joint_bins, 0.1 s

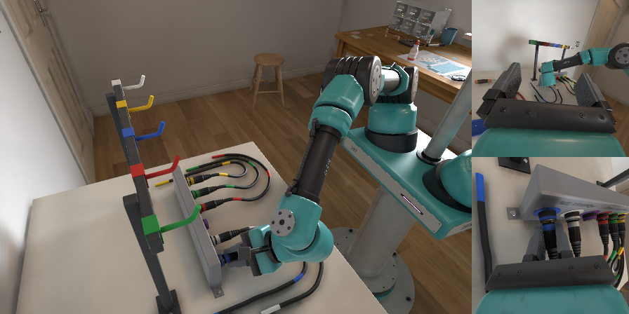R joints -33 74 58 97 -60 60, 750 150 59, 71 -39 -58, 6 -80 60, 21. L joints 56 3 135 96 93 24, 347 406 339, 85 -46 28, -47 -88 0, 94. Camera 864 480 665, -25 -72 -65, -94 33 1

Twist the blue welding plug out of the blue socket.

128 128 128 128 128 128 1 128 128 128 128 128 128 255
